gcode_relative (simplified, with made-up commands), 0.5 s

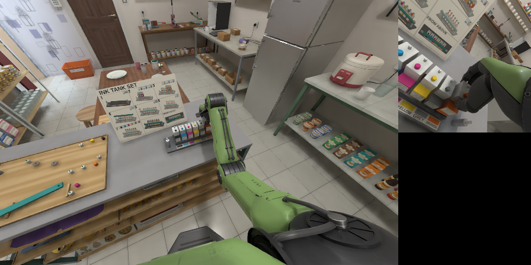R 657 -171 112, 4 -15 -99, 98 17 1, 36, tips 16 22 124, 24 73 125, 6 73 125, -10 43 55. Base. Camera 127 -17 622, 65 -14 -75, -21 -98 0

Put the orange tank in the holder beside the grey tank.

G91 G1 X-0.6 Y-0.1 Z-4.0 A0.0 B0.0 C0.0 S20.7
